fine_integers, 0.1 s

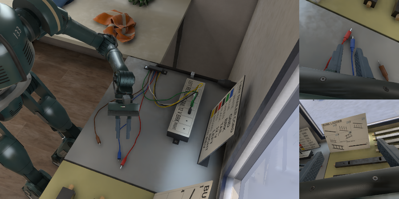R 369 -453 433, 89 30 -34, 28 -96 -9, 110. L 494 74 65, 37 -68 -63, -90 -44 -6, 25. Base. Camera 806 -364 919, -28 58 -77, 87 48 4
36942,-45298,43348,-23760,-2633,-16448,11000,49374,7368,6541,21149,-13594,10548,2492,0,0,0

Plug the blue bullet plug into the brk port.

36946,-45294,43327,-23757,-2632,-16449,11000,49548,5616,4795,21224,-12274,10705,2491,-14,-4,1
